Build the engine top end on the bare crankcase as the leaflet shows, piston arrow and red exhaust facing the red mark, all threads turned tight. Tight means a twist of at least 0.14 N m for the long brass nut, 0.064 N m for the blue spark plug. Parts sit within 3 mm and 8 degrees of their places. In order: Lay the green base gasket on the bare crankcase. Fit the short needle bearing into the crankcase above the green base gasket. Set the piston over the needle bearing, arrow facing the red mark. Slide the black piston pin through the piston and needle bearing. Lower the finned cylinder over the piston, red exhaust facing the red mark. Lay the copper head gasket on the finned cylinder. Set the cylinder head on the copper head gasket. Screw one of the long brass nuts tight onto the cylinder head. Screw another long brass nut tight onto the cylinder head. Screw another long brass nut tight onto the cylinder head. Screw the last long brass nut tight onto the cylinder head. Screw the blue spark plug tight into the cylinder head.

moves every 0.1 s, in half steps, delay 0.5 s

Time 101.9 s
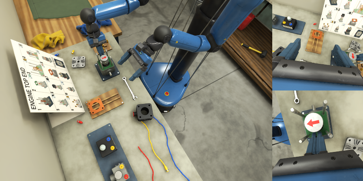C566 R455687387516594470411500454003e512633450 L492652340432559456446500584094e604647383

R552492545470552495500 L528528470511442493500
R551492544471552498500 L528530470513442494500
R547494541472550499500 L526530469515442495500
R543494541473548502500 L525532471515440498500
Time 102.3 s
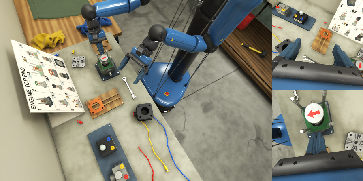C566 R457686395513591462406500466003e520640460 L495657333453566441422499562094e596647381

R540494542473548505500 L524532473515440498500
R537492539475544506500 L526532474516438501500
R531492534480536506500 L525530475517438503500
R519496519490520505500 L525532475516436505500
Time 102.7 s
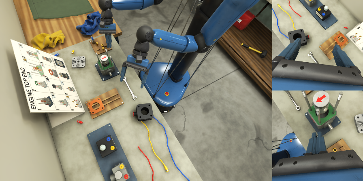C566 R468684405496580440400499505003e545647474 L501664327485573434402499522094e584645379

L523534474515434507500
L520534472514434508500
R498502499500500500500 L517534473514432511500
L519536474512430515500
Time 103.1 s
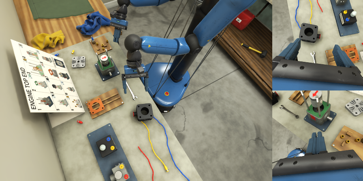C566 R476683414472567431408500538003e569645484 L507671321514581443403500475094e573641374

L520536475509428515500
L521534473508428517500
L518534471504426519500
L514536471503428518500
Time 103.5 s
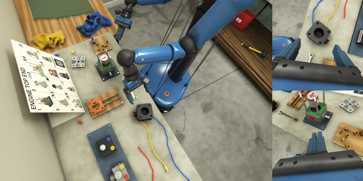C566 R477682416467565431410500544003e572644485 L512679315533588465428500431094e565636365

L511532474501436517500
L506518483498460511500
hold
hold
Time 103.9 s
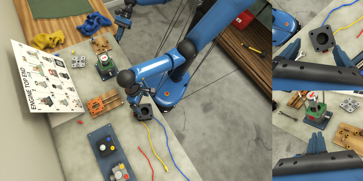C566 R478682416467564431410500544003e572644485 L517688308533594494482500402094e564633356

hold
hold
hold
R499500497
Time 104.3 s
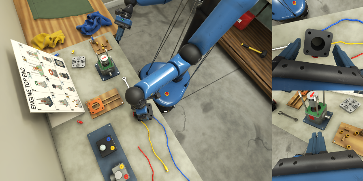C566 R477683415467565431410500544003e572644485 L518692304526597504514500401094e566633352

hold
hold
hold
L502512501
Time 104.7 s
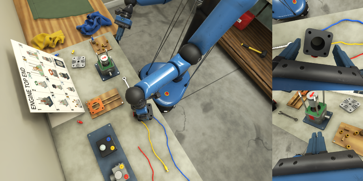C566 R477683416467564431410500544003e572644485 L518692304526597503513500401094e566633352

L504524500
L504526500
L504522500
L504520500
